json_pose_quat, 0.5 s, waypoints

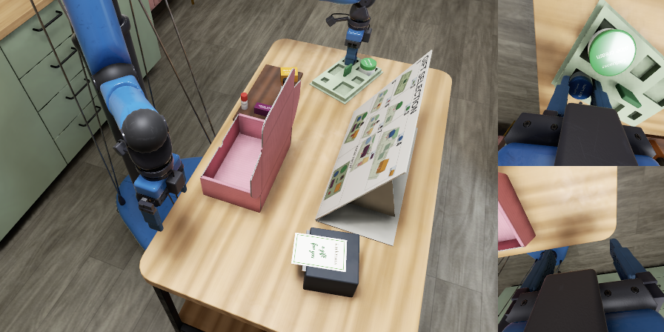R 342 -450 166, 0 0 -100, 0 -100 0, 94. L 567 380 30, 0 0 -100, 0 -100 0, 39. Base. Camera 694 -829 880, -25 58 -77, 93 37 -2
{"right": {"position": [0.342, -0.450, 0.166], "rotation": [0.001, 1.000, 0.000, 0.001], "gripper": 0.094}, "left": {"position": [0.567, 0.380, 0.030], "rotation": [0.002, -1.000, -0.001, 0.001], "gripper": 0.039}, "base": [0.000, 0.000, 0.000]}

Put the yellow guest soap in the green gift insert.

{"left": {"gripper": 0.060}}
